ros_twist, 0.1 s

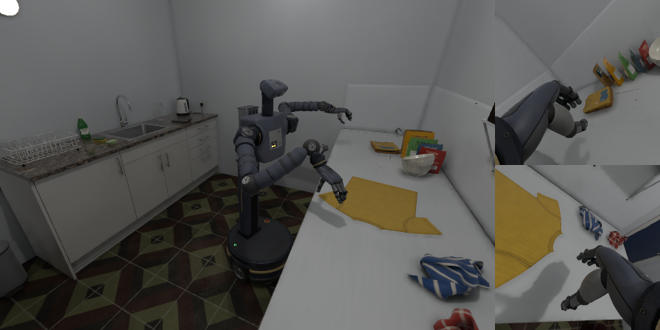R 588 -230 1008, 0 0 -100, 100 0 0, 93, tips 15 -7 124, 21 100 126, 4 102 125, -13 102 122, -28 101 104. L 297 652 1131, 36 38 -85, -60 -60 -53, 33, tips 15 -23 124, 21 -71 126, 4 -71 126, -12 -72 122, -28 -74 109. Base. Camera 901 -1080 1525, -63 66 -41, 73 68 -1

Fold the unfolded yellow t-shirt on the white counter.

right_twist: {linear: {x: -0.040, y: 0.060, z: 0.000}, angular: {x: 0.00, y: 0.00, z: 0.00}}
right_gripper: {position: 0.072}
right_thumb: {thumb_x: 0.001, thumb_y: 0.057, thumb_z: 0.001}
right_index: {index_x: -0.001, index_y: -0.035, index_z: 0.000}
right_middle: {middle_x: 0.000, middle_y: -0.047, middle_z: 0.000}
right_ring: {ring_x: 0.001, ring_y: -0.050, ring_z: 0.001}
right_little: {little_x: 0.009, little_y: -0.033, little_z: 0.009}
left_twist: {linear: {x: 0.119, y: -0.105, z: -0.031}, angular: {x: 0.08, y: 0.20, z: -0.63}}
left_gripper: {position: 0.034}
left_thumb: {thumb_x: 0.000, thumb_y: 0.000, thumb_z: 0.000}
left_index: {index_x: 0.000, index_y: 0.000, index_z: 0.000}
left_middle: {middle_x: 0.000, middle_y: 0.000, middle_z: 0.000}
left_ring: {ring_x: 0.000, ring_y: 0.000, ring_z: 0.000}
left_little: {little_x: 0.000, little_y: 0.000, little_z: 0.000}
cmd_vel: {linear: {x: 0.000, y: 0.000}, angular: {z: 0.00}}
